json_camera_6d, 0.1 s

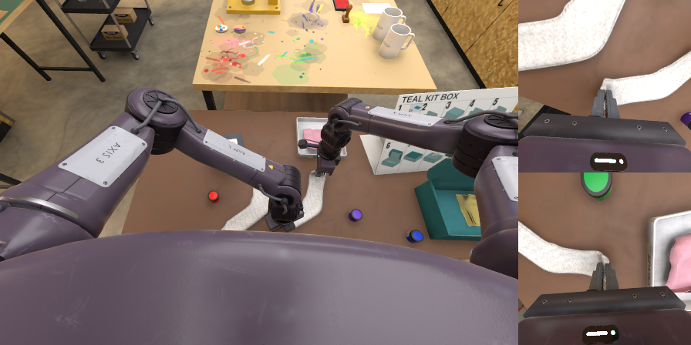R 223 1 791, -1 53 85, 13 -84 53, 4. L 82 170 708, 10 41 91, 91 -41 9, 4. Base. Camera 741, 0 -45 -89
{"right": {"position": [0.223, 0.001, 0.791], "rotation": [-0.991, -0.119, 0.062, 0.134, -0.840, 0.527], "gripper": 0.004}, "left": {"position": [0.082, 0.170, 0.708], "rotation": [-0.411, -0.812, 0.414, 0.906, -0.413, 0.090], "gripper": 0.004}, "base": [0.000, 0.000, 0.000]}

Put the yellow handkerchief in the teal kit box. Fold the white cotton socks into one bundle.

{"right": {"position": [0.222, -0.004, 0.781], "rotation": [-0.992, -0.110, 0.060, 0.125, -0.826, 0.550], "gripper": 0.007}, "left": {"position": [0.082, 0.165, 0.697], "rotation": [-0.416, -0.813, 0.409, 0.903, -0.423, 0.076], "gripper": 0.006}, "base": [0.000, 0.000, 0.000]}
